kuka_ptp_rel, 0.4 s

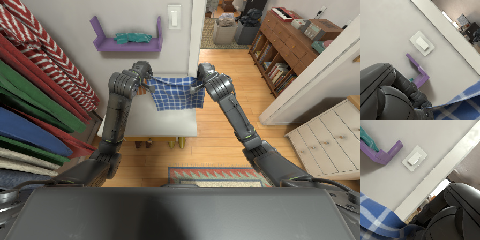R joints 31 18 -32 117 -2 -71 34, 594 -88 1109, 56 7 -83, 82 10 56, 0, tips 13 31 105, 19 41 105, 4 39 106, -11 39 102, -23 75 92. L joints 25 14 -16 119 5 -69 16, 594 139 1116, 56 -8 -83, -82 12 -56, 0, tips 13 -31 105, 18 -43 106, 4 -40 106, -10 -38 102, -24 -60 91. Torso joints 808. Base. Head 0 57. Camera 124 1 1469, 54 0 -84, 0 -100 0

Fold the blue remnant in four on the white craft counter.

R: PTP_REL {A1 -3.71, A2 1.01, A3 -0.78, A4 3.55, A5 -1.05, A6 -1.91, A7 0.68}
L: PTP_REL {A1 -3.47, A2 1.07, A3 0.23, A4 4.56, A5 0.12, A6 -3.11, A7 0.33}
